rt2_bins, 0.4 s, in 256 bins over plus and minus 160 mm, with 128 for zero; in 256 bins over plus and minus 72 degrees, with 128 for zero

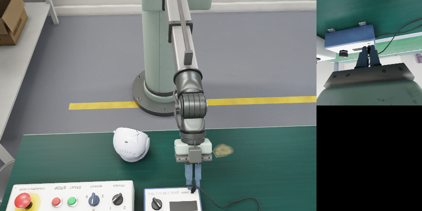R 1072 13 87, 66 0 -75, -1 100 0, 11. Camera 1361 -94 809, -62 2 -79, 4 100 0

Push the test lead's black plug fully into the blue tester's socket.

0 128 128 118 128 128 128 254
